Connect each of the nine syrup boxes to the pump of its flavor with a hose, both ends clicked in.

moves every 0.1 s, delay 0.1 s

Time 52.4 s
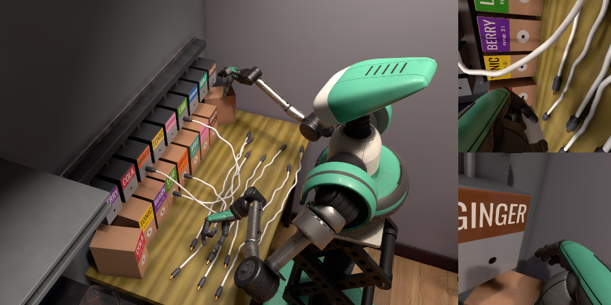C543 R492765650450585519484469594096t515488623i521606624m504606625r488607621l472604602e585763570 L482797454471567432592500461016t515475624i515431625m507456574r490460566l479461560e517750393

R503522507
R503523506
R502522503
R501522501
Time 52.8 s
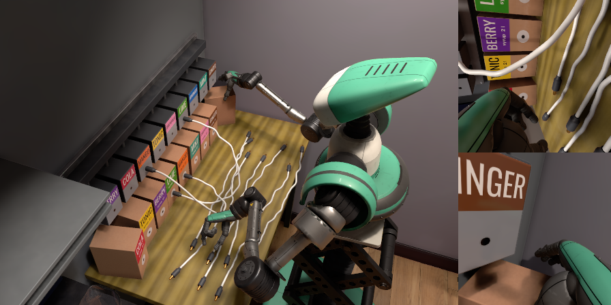C543 R493773652450585519484469594096t515488623i521606624m504606625r488607622l472605602e586764570 L482797454471567432592500460016t515475624i515431625m507456574r490460566l479461560e517750393

R501521499
R501519499
R501512500t500501500
hold
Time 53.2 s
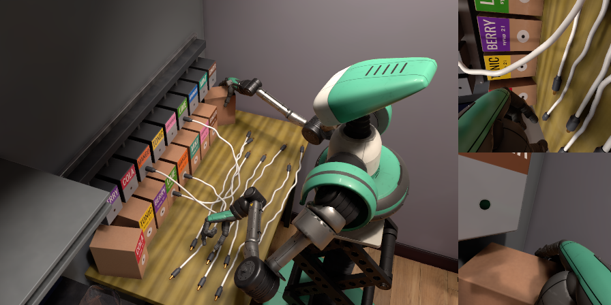C543 R493781652450585519484469594096t515487623i521606624m504606625r488607622l472605602e587766568 L482797454471567432592500461016t515475624i515431625m507456574r490460566l479461560e517750393

hold
Rt500505501m500497500r500497500l500498501
Rm500495500r500495500l500496502
Rm500495500
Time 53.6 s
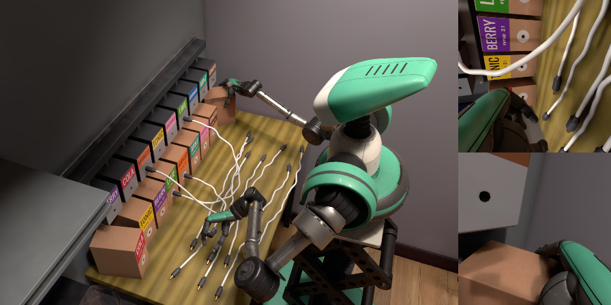C543 R493782652450584519484469594096t515489623i522608624m504605625r488605622l472603603e587766568 L482797454471567432592500461016t515475624i515431625m507456574r490460566l479461560e517750393

R500501500m500495500r500495500
Rm500495500r500501500
Rm500495500
Rm500495500l500503498
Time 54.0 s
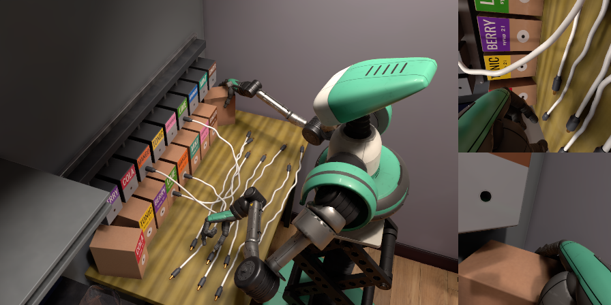C543 R493782652450585519484469594096t516489623i522608623m504598625r488602622l472601604e587766568 L482797454471567432592500461016t515475624i515431625m507456574r490460566l479461560e517750393

Rm500495500
Rm500495500l500503499
Rt499505502i499498501m500500501l500499501
Rt499516503i499493502m500498500r500499500l500500501
Rt500527504i499488504m500495500r500498500
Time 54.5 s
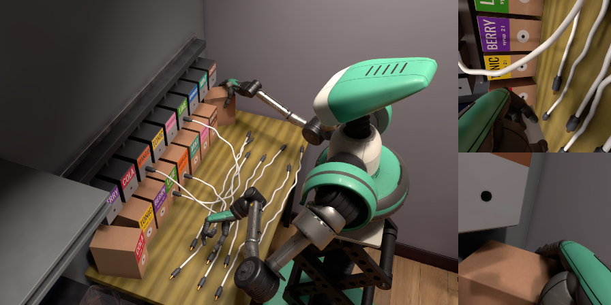C543 R493782652450585519483469594096t516489623i522608624m504594625r488603622l472604602e587766568 L482797454471567432592500461016t515475624i515431625m507456574r490460566l479461560e517750393

Rt501533502i499485504m500491499r500496501
Ri499485504r500495501l500498501
R501501501500501500500t500531502l500498501
Rl500498501
